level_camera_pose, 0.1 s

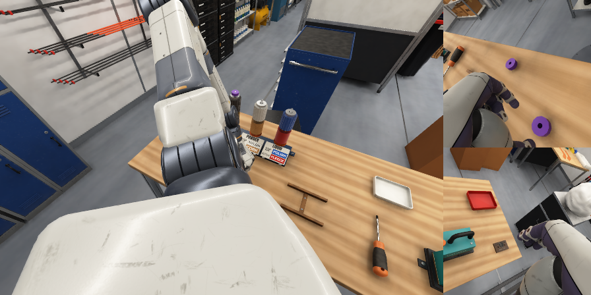R 576 194 -100, 0 100 0, 98 0 19, 96, tips 15 -12 123, 21 106 124, 4 106 125, -13 107 122, -28 104 102. L 59 582 367, 0 100 0, -52 0 86, 31, tips 15 -15 124, 15 -79 125, 7 -43 74, -10 -40 66, -22 -39 60. Base. Head 79 49. Camera 649, 0 76 65, 100 0 0
R644548225500600500598500519096t500500500i500500500m500500500r500500500l500500500 L515645342500600500448500586031t500500500i500500500m500500500r500500500l500500500 B500500500 E500500

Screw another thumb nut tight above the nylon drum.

L514650341 E499500
